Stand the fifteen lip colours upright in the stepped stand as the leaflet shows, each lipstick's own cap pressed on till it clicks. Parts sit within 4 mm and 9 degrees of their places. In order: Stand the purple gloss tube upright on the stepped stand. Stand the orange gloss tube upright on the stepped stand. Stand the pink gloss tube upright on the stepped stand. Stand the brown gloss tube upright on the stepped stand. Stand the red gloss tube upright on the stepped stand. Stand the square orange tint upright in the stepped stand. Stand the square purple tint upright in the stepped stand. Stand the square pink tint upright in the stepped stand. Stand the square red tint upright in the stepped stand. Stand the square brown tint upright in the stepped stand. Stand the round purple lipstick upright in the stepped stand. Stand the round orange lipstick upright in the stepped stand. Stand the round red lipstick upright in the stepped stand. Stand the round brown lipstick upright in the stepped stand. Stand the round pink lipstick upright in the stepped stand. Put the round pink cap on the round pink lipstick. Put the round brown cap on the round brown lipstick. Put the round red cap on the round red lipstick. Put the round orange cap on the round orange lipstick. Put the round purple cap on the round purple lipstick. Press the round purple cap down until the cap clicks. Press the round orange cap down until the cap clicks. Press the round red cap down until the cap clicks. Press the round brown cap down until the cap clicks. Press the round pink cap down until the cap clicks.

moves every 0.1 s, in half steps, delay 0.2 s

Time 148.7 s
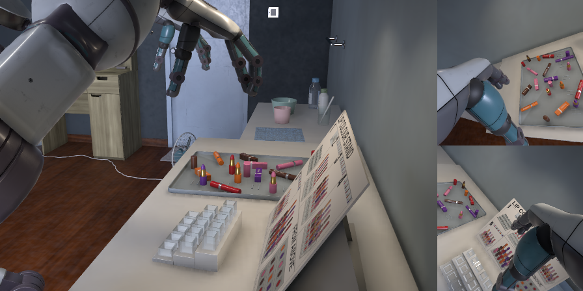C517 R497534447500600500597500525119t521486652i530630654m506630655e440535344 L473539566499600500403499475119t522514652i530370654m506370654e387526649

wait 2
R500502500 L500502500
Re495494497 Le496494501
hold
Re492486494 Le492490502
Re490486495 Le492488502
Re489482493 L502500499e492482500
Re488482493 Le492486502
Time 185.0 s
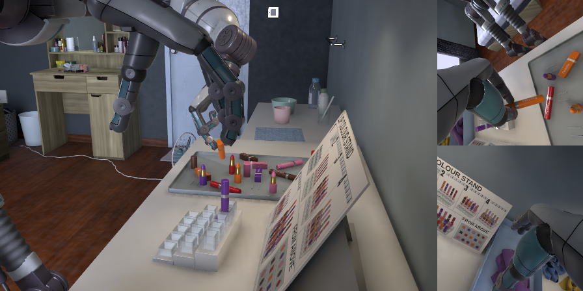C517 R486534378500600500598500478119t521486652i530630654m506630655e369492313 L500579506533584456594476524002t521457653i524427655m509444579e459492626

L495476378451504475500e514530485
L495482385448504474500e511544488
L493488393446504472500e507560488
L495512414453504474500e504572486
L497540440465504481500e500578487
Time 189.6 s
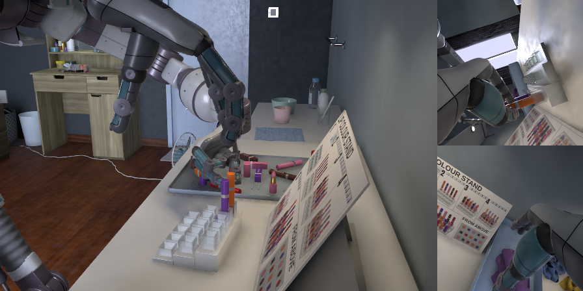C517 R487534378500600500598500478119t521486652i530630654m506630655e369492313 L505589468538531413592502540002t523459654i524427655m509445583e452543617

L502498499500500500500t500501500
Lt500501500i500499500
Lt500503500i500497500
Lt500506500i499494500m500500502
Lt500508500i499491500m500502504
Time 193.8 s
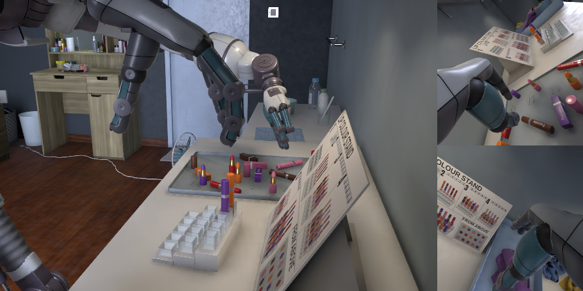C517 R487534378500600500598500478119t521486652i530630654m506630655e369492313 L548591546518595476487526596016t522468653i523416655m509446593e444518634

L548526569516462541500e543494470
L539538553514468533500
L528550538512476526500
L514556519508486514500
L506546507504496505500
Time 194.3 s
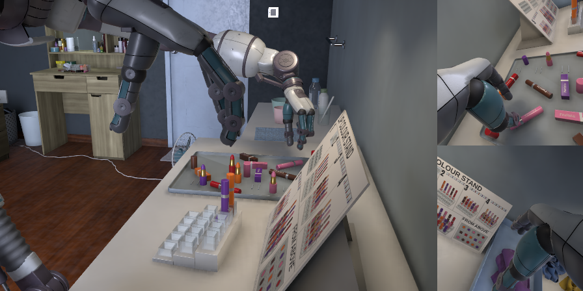C517 R487534378500600500598500478119t521486652i530630654m506630655e369492313 L559599565488599489451504587016t522468653i523416655m509446593e454519626

L500530500
hold
L499500498501500498500
hold
L500500500
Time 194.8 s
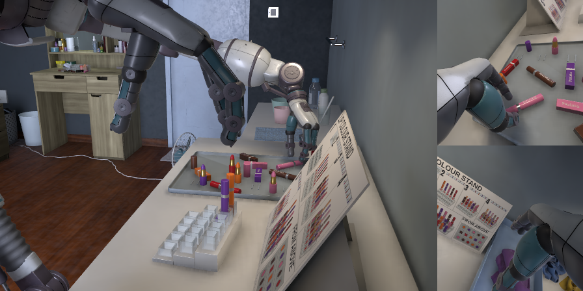C517 R487534378500600500598500478119t521486652i530630654m506630655e369492313 L560607567484598491448499585016t522468653i523416655m509446593e455522624

hold
L500504500
L500508500
L500512500
L502512499
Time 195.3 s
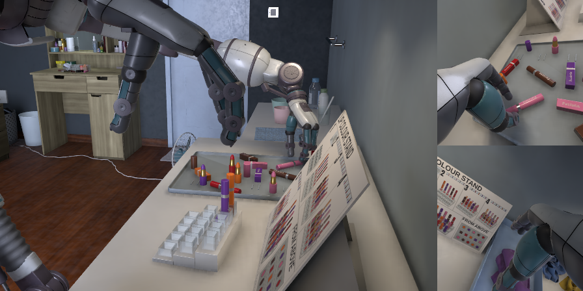C517 R487534378500600500598500478119t521486652i530630654m506630655e369492313 L560608567484598491448499585016t522468653i523416655m509446593e455522624

L499514498
L499512498
L500512500
L500512500
L500510500
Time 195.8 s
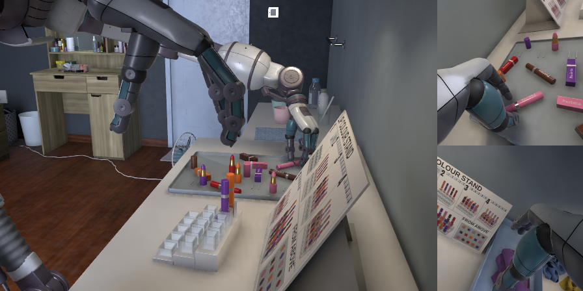C517 R487534378500600500598500478119t521486652i530630654m506630655e369492313 L560611567484598491448499585016t522468653i523416655m509446593e456524623

hold
L500500500
hold
hold
Li499500499
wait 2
Lt500499500i500501500
L501500502t500496500i500503500
hold
Lt499496500i500503500
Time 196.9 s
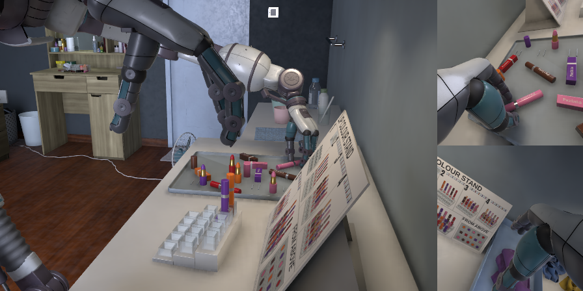C517 R487534378500600500598500478119t521486652i530630654m506630655e369492313 L560612567484598491448499585015t522467653i523417654m509446593e456524623

Lt499497500i500503500
Lt500497500
Lt500497500i500503500
Lt500497500i500503500
Lt500497500i500503500
Lt500497500i500503500
Lt500496500i500503500
Lt500496500i500504500
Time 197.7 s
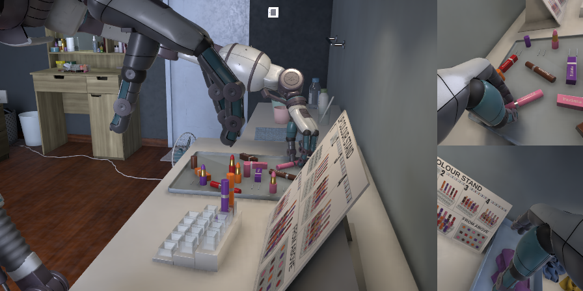C517 R487534378500600500598500478119t521486652i530630654m506630655e369492313 L560612567484598491448499585004t521459653i524424655m509446593e456524623

Lt500498499i500502499m500500499
Lt501495498i501505498m500500497
L500498500t501492497i501508497m500501496
L500486500i501507498m500500496
L499466498i501507498m500500496
L494442493499500498500m500500496
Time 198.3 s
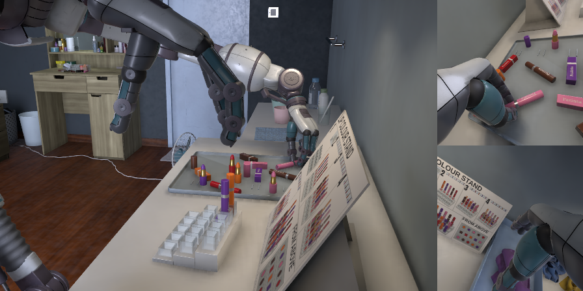C517 R487534378500600500598500478119t521486652i530630654m506630655e369492313 L560611567484598491448499585001t522457653i524425654m509446589e455524623

L487428483503500495500m500500496
L467432460507496483500m500500496
L450446436510492470500
L435462423511490466500m500500496e439454554
L435472421511490466500e453460539
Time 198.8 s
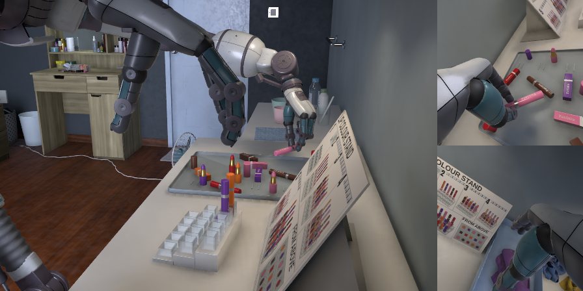C517 R487534378500600500598500478119t521486652i530630654m506630655e369492313 L555596559496600496445501584001t521457652i524425654m509446583e447515632

L439480422509492468500e466470527
L442486425508494471500m500499498e476484518
L445488427507494475500
L445486429507494475500
L442486425507494475500
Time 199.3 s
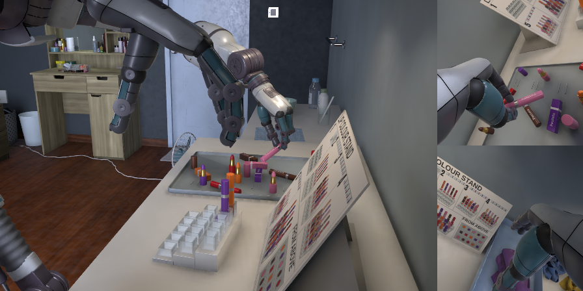C517 R487534378500600500598500478119t521486652i530630654m506630655e369492313 L540590540524597506441509580001t521457652i524425654m509445579e439509638

L436486417508494472500
L433484407510494470500
L427482401510492470500
L424482398511492467500e545570449
L423482396511490467500e557582431
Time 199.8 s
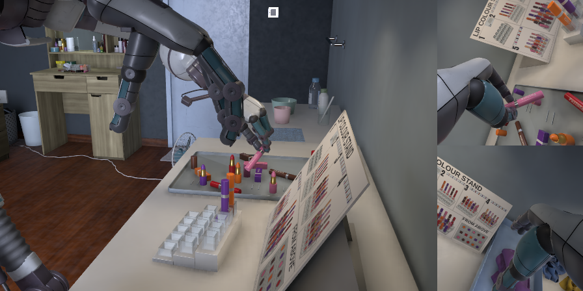C517 R487534378500600500598500478119t521486652i530630654m506630655e369492313 L524586518546588516439518577002t521457652i524425654m509445579e442519634

L422482394511490467500e562598413
L422484394513490467500e562612394
L423486396514490464500e560620373
L422486394516490462500e555620354
L422490394516490462500e546618338
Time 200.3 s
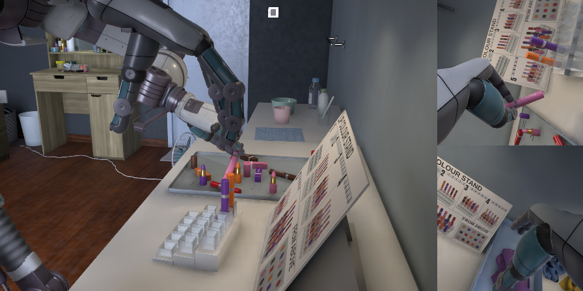C517 R487534378500600500598500478119t521486652i530630654m506630655e369492313 L506579491567569527440529575002t521457652i524425654m509445579e457544611

L425488395517488459500e531612330
L429494396518486455500e491628331
L441500394521484450500e451634341
L463516403519486453500e428622369
L507528425515490466500e430584421
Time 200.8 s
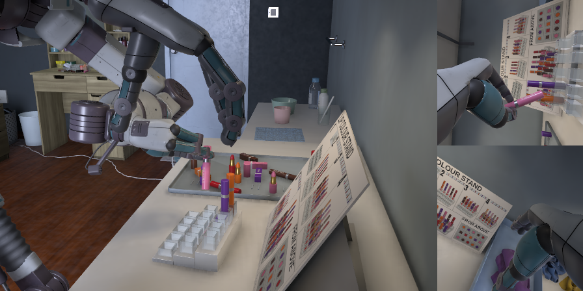C517 R487534378499600500598500478119t521486652i530630654m506630655e369492313 L488575465584536542446541573002t521457652i524425654m509445579e458576571

L542540452509496483500e448550465
L551536474e476520490
L536528487
L519514494
L508506498
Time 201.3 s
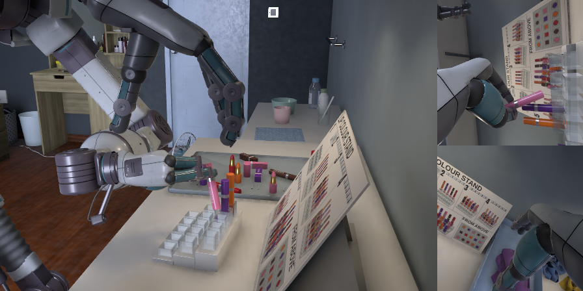C517 R487534378500600500598500478119t521486652i530630654m506630655e369492313 L494581453586519548449545573002t521457652i524425654m509445579e448588559

hold
hold
hold
hold
L500504500
L500508500
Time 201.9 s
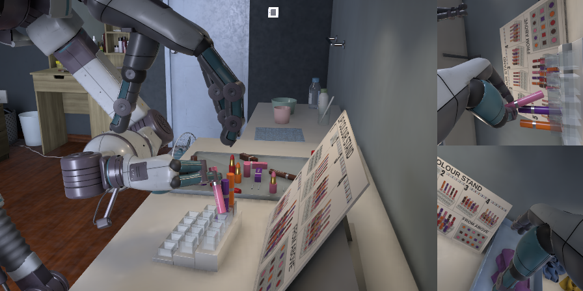C517 R487534378500600500598500478119t521486652i530630654m506630655e369492313 L495582453586519547450545574002t521457652i524425654m509445579e448588560

L500512500
L500510500502500499500
L497508505
L494504508
L495504510
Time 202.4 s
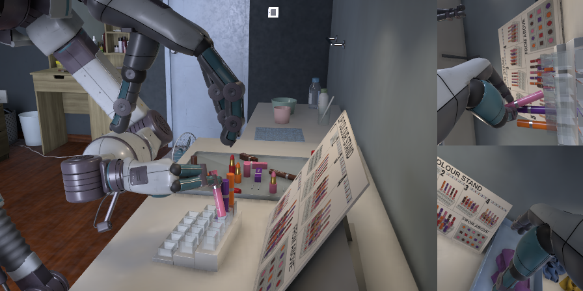C517 R487534378500600500598500478119t521486652i530630654m506630655e369492313 L495584453586519547450544574002t521457652i524425654m509445579e447588560

L496502507502500501500
L500502500508500506500
L504502493513500509500
L505502488515500508500
L505500488515500508500e512494484
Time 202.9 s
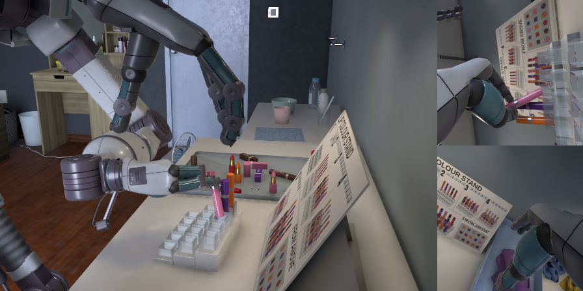C517 R487534378500600500598500478119t521486652i530630654m506630655e369492313 L495585454586519548448539577002t522457652i524425654m509445579e447588561

L505498490515500508500e514494483
L507500489515500508500e512494484
L505504490513500509500
L507500489513500509500
L505502490513500509500
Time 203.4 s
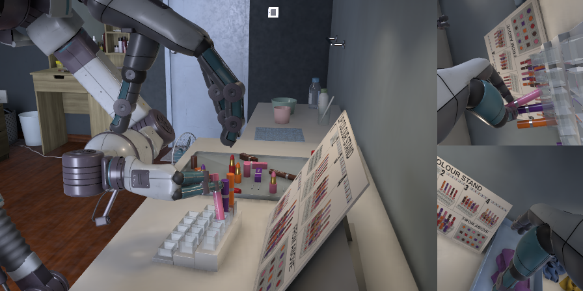C517 R487534378500600500598500478119t521486652i530630654m506630655e369492313 L496585451584518551446524581002t522457652i524425654m509445579e450587557

L505502488512500507500
L505504488510500505500
L505506490510500505500
L506506492511500507500
L505506490511500507500
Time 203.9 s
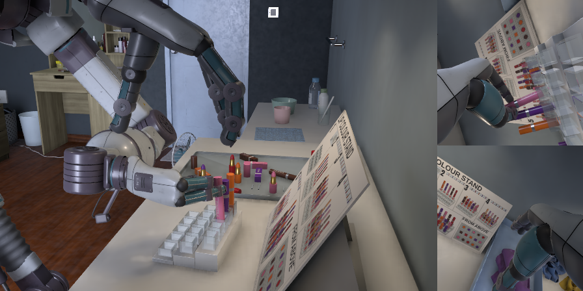C517 R487534378500600500598500478119t521486652i530630654m506630655e369492313 L498586448583517553445512583002t522457652i524425654m509445579e451587553

L504506493507500504500
L501510496505500503500
L501512498503500503500
L501512498503500503500
L502508499
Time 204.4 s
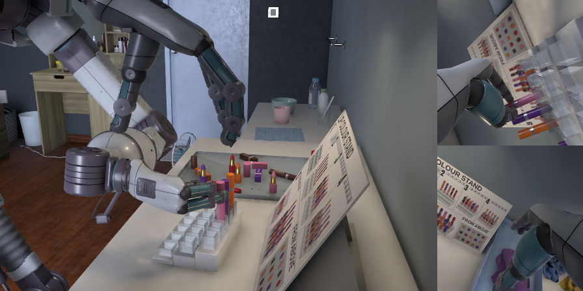C517 R487534378500600500598500478119t521486652i530630654m506630655e369492313 L498588447582517554445505583001t522457652i524425654m509445579e452587551

L500504500
hold
hold
Lt501496499i501505499
Lt500499500i500501500
Lt500501500i500499500
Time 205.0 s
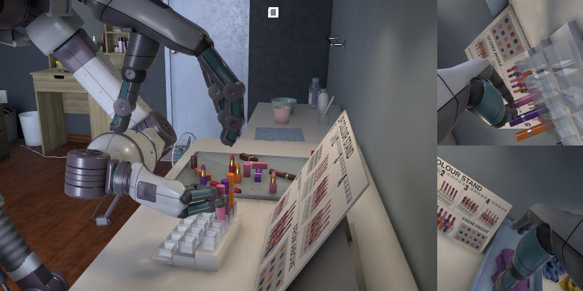C517 R487534378500600500598500478119t521486652i530630654m506630655e369492313 L499589447582518554445504583002t522457652i524425654m509445579e451587550

hold
Lt500501500i500499500
Lt500501500i500499500
Lt500504500i499496500
Lt500507500i499494500m500500502
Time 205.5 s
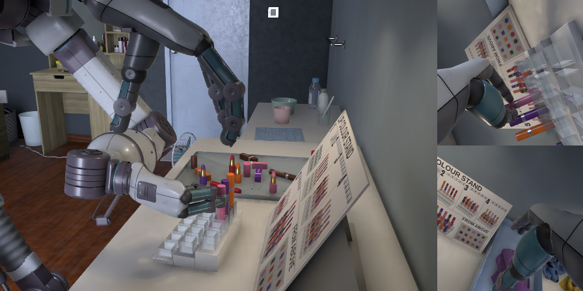C517 R487534378500600500598500478119t521486652i530630654m506630655e369492313 L499589447582518554445504583004t521459653i524424655m509445579e451587550

Lt500507500m500501509
Li500496500m500500507
Lt500503500i500498500m500500504
Lm500500503
Lm500500503
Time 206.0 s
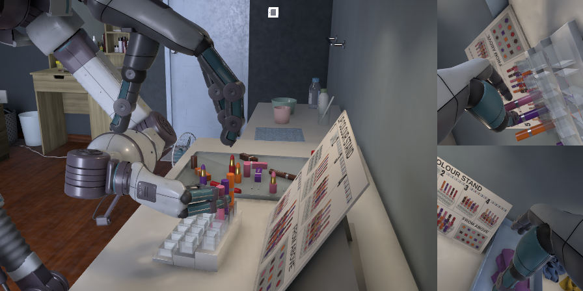C517 R487534378500600500598500478119t521486652i530630654m506630655e369492313 L499589447582518554445504583015t521466653i523417655m509445586e451587550

hold
Lm499500503
hold
L499502498m500500503
hold
Lm500500502
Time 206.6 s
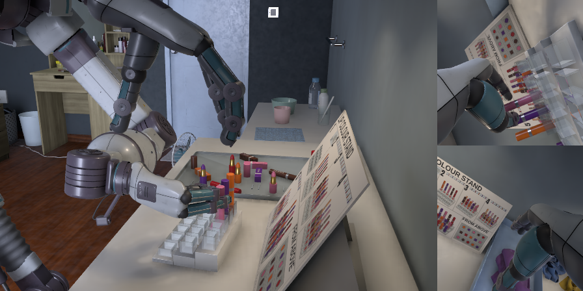C517 R487534378500600500598500478119t521486652i530630654m506630655e369492313 L499589447582518554444504583016t521467653i523416655m508446591e451587550

hold
L501496502
L501480502e512492498
L503460503e519486501
L508440512500504506500e524478512
L517436530503510516500
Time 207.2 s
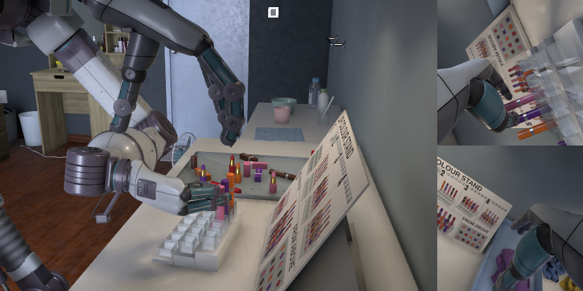C517 R487534378500600500598500478119t521486652i530630654m506630655e369492313 L499586447582517554445504583016t521467653i523416655m508446593e453586550

L531458555503522530500
L543486575504530541500
L549502588503532545500e518430645
L552508591503530545500e515414648
L557514594502530543500e505404649
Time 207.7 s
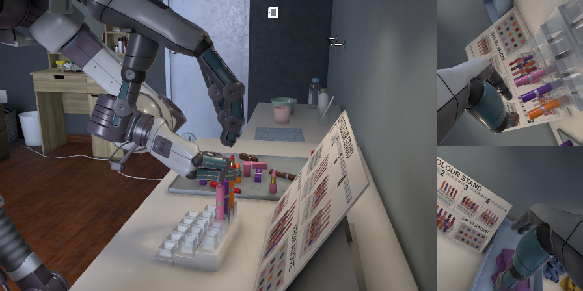C517 R487534378500600500598500478119t521486652i530630654m506630655e369492313 L507578461584539539463488592016t521467653i523416655m508446593e458574573

L560516597502530543500e497394645
L561518601502530543500e490390634
L562516603502528541500e487388617
L564518602502526541500
L565520600502526541500
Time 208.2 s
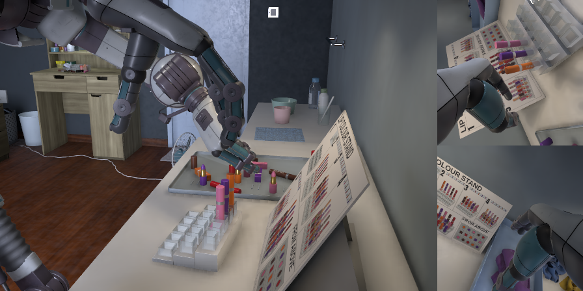C517 R487534378500600500598500478119t521486652i530630654m506630655e369492313 L521584485572567520495477597016t521467653i523416655m508446593e458548608

L565518600502526541500e488432550
L565520600502526541500e494454529
L568520601503528545500
L570524602504532547500
L570522594504534549500
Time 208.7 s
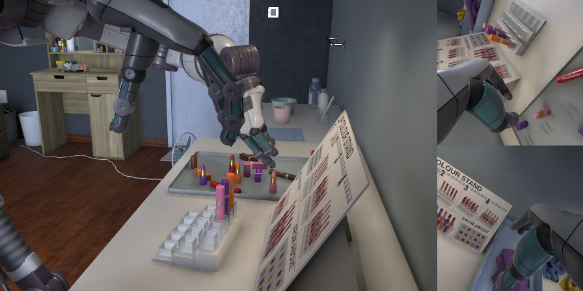C517 R486534378500600500598500478119t521486652i530630654m506630655e369492313 L535589510547588507526478594016t521467653i523416655m508446593e456532620

L564524587506532548500
L558524577506532548500
L549530567507530546500
L537544547507524538500
L524556532506516525500
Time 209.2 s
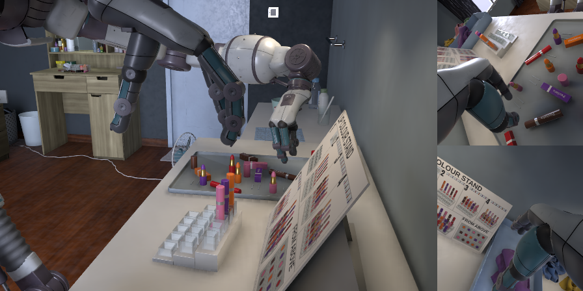C517 R487534378500600500598500478119t521486652i530630654m506630655e369492313 L549595532509600500559495581016t521467653i523416655m508446593e469533605

L511556517506508513500
L504542507
L498524501e504500493
L498510501502500499500
hold
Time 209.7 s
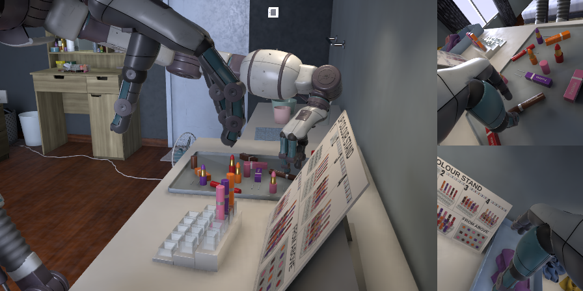C517 R487534378500600500598500478119t521486652i530630654m506630655e369492313 L552606536497600502565500576016t521467653i523416655m508446593e475536594

hold
hold
hold
L500502500
L500508500
L500512500
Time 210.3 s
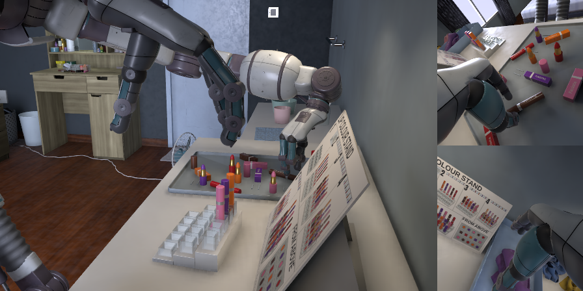C517 R487534378500600500598500478119t521486652i530630654m506630655e369492313 L552607536497600503565500576016t521467653i523416655m508446593e475535594

L500512500
L502512499
L500512500
L500512500
L500512500
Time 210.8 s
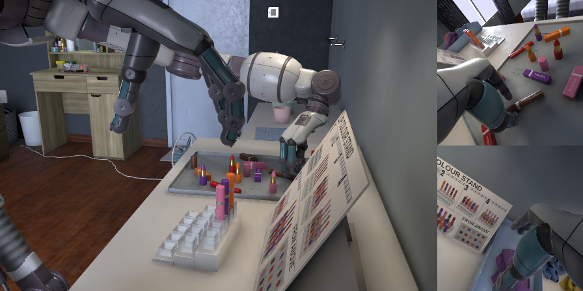C517 R487534378500600500598500478119t521486652i530630654m506630655e369492313 L552609536497600503565500576016t521467653i523416655m508446593e475537593

L500512500
hold
hold
L500500500
hold
